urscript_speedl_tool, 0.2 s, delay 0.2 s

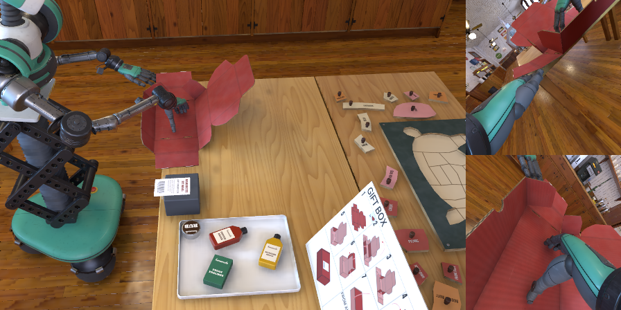R -235 1078 1426, 15 99 2, 7 -4 100, 96, tips 15 -17 120, 21 106 124, 4 107 125, -13 107 121, -28 103 103. L -431 1115 1704, 28 96 -5, -94 28 20, 27, tips 55 -104 74, 26 -140 102, 4 -152 103, -18 -144 98, -40 -123 85. Base. Camera 1892, 0 66 75, 100 1 0

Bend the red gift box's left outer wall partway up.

speedl(in_tool([0.000, 0.000, 0.000, 0.00, 0.00, 0.00]), a=5) # right
rq_move(0) # right
set_thumb([0.000, 0.000, 0.000]) # right
set_index([0.000, 0.000, 0.000]) # right
set_middle([0.000, 0.000, 0.000]) # right
set_ring([0.000, 0.000, 0.000]) # right
set_little([0.000, 0.000, 0.000]) # right
speedl(in_tool([0.025, -0.075, -0.154, -0.21, 0.21, 0.45]), a=5) # left
rq_move(178) # left
set_thumb([0.000, 0.000, 0.000]) # left
set_index([0.000, 0.000, 0.000]) # left
set_middle([0.001, -0.008, -0.005]) # left
set_ring([0.000, 0.000, 0.000]) # left
set_little([0.000, 0.000, 0.000]) # left
set_base([0.000, 0.000, 0.00])
